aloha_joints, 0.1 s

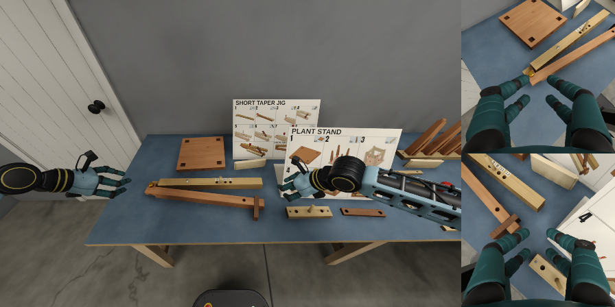R joints 73 76 -90 127 70 -50 104, 450 -205 123, 38 33 -86, 65 -76 -1, 24, tips 19 -20 131, 19 20 131, -19 20 131, -19 -21 131. L joints 86 104 -98 118 108 -44 54, 441 369 174, 50 -41 -76, -64 -77 0, 25, tips 18 21 131, 19 -21 131, -19 -21 131, -19 21 131. Torso joints 734. Base. Head 0 45. Camera 134 0 617, 71 0 -71, 0 -100 0
[1.506, 1.808, -1.710, 2.064, 1.883, -0.764, 0.938, 0.23, 0.018, 0.021, 0.131, 0.019, -0.021, 0.131, -0.019, -0.021, 0.131, -0.019, 0.021, 0.131, 1.273, 1.333, -1.566, 2.216, 1.218, -0.865, 1.819, 0.22, 0.019, -0.020, 0.131, 0.019, 0.020, 0.131, -0.019, 0.020, 0.131, -0.019, -0.021, 0.131, 0.734, 0.000, 0.000, 0.000, -0.001, 0.787]

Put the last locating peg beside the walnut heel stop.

[1.505, 1.807, -1.710, 2.064, 1.881, -0.764, 0.941, 0.23, 0.018, 0.021, 0.132, 0.019, -0.022, 0.131, -0.019, -0.022, 0.131, -0.019, 0.021, 0.131, 1.234, 1.570, -1.571, 2.232, 1.380, -0.780, 1.539, 0.21, 0.019, -0.020, 0.131, 0.019, 0.020, 0.131, -0.019, 0.020, 0.131, -0.019, -0.021, 0.131, 0.734, 0.000, 0.000, 0.000, -0.004, 0.785]
